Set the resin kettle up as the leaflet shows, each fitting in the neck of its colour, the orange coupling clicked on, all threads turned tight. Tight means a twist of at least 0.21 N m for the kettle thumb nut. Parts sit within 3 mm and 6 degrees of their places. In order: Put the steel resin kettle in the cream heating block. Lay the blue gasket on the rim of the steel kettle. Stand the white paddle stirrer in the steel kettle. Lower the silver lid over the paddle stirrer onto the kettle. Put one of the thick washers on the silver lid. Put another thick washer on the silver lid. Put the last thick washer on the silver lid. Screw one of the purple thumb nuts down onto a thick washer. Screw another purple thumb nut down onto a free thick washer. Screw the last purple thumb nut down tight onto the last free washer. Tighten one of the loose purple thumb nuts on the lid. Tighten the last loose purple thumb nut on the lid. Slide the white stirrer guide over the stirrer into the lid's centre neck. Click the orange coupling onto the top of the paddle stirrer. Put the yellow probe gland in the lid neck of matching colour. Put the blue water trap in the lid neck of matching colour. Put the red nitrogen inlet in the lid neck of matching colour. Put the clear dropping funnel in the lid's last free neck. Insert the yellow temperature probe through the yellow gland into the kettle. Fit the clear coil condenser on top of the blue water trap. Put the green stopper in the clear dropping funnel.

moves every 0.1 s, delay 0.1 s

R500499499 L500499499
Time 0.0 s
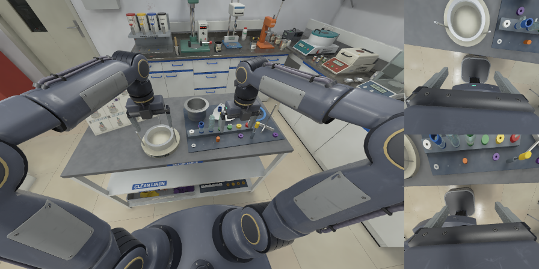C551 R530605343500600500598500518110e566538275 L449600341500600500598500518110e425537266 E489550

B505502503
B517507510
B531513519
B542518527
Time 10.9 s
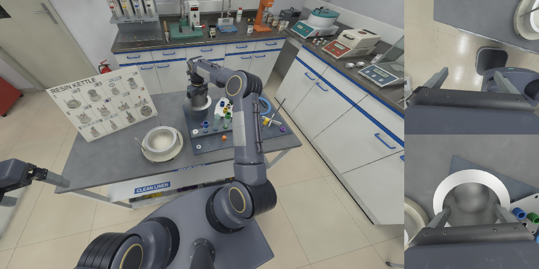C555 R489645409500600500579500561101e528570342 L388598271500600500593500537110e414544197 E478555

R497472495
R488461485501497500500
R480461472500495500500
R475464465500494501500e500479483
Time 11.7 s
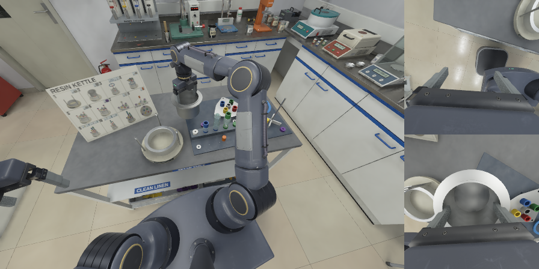C555 R472620387500600500570500572101e526555330 L388598271500600500593500537110e414544197 E478555

R473468463500493501500
R472467462500493501500
R472469462500493500500
R471473460500493500500
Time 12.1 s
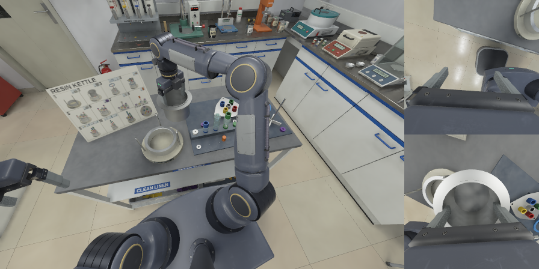C555 R460608371500600500562500578101e522550324 L388598271500600500593500537110e414544197 E478555

R470480459500493501500
R472495461500493501500
R474511464500493500500
R480528472500495500500
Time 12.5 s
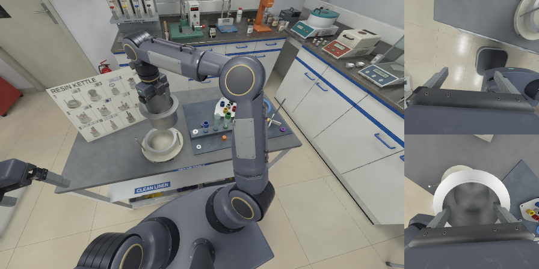C555 R447607355500600500554500584101e518547320 L388598271500600500593500537110e414544197 E478555

R485538478500496500500
R491537485
R494527489500498500500
R498512494
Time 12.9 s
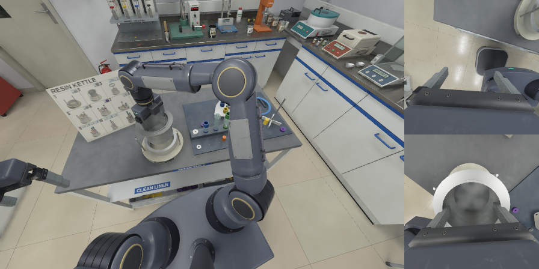C555 R442624348500600501550500587101e514549320 L388598271500600500593500537110e415544197 E478555

R500501497
hold
hold
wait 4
R502500500
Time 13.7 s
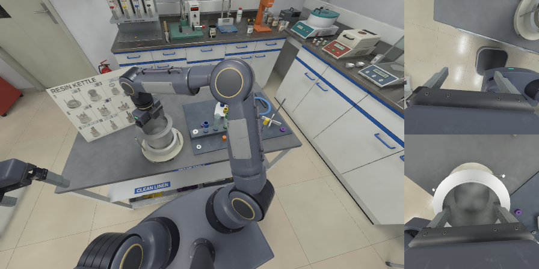C555 R441625347500600500549500587101e513549321 L388598271500600500593500537110e414544197 E478555

R502504500500500501500
R502506500
R501504499
R501501499
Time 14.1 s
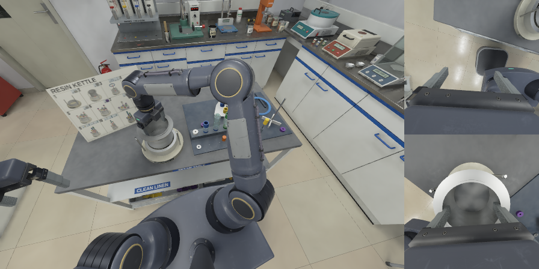C555 R441629348499600500549500587101e513550321 L388598271500600500593500537110e414544197 E478555

hold
hold
hold
R502497499
R502504499
